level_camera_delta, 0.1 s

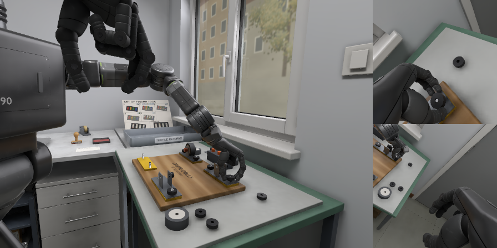R -101 -12 253, 0 100 0, 92 0 40, 37, tips 15 21 124, 24 72 125, 6 73 125, -10 40 66, -22 39 59. L 155 275 631, 2 100 -1, -98 2 -18, 28, tips 16 -24 125, 24 -67 125, 6 -67 125, -10 -43 56, -22 -42 51. Base. Camera 335, 0 15 99, 100 -2 0

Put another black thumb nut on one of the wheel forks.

R500500500500500500499t500500500i500500500m500499500r500500500l500500500 L507501502499500501516t499510499i500489500m500489500r500501502l500501501 B500500500
